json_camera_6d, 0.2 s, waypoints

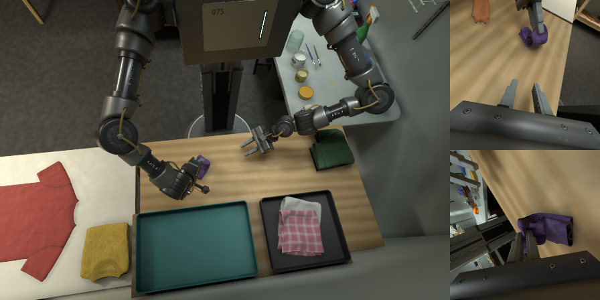R -102 53 1027, 30 -38 87, -32 82 47, 8. L 88 -1 1044, -72 45 53, -35 -89 28, 31. Base. Camera 1831, 5 -38 -92
{"right": {"position": [-0.102, 0.053, 1.027], "rotation": [0.898, 0.420, -0.127, -0.318, 0.823, 0.471], "gripper": 0.008}, "left": {"position": [0.088, -0.001, 1.044], "rotation": [-0.599, -0.015, -0.800, -0.349, -0.895, 0.279], "gripper": 0.031}, "base": [0.000, 0.000, 0.000]}

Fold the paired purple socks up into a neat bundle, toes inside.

{"right": {"position": [-0.103, 0.057, 1.025], "rotation": [0.894, 0.429, -0.126, -0.303, 0.789, 0.535], "gripper": 0.007}, "left": {"position": [0.088, -0.001, 1.045], "rotation": [-0.599, -0.016, -0.801, -0.349, -0.895, 0.279], "gripper": 0.031}, "base": [0.000, 0.000, 0.000]}
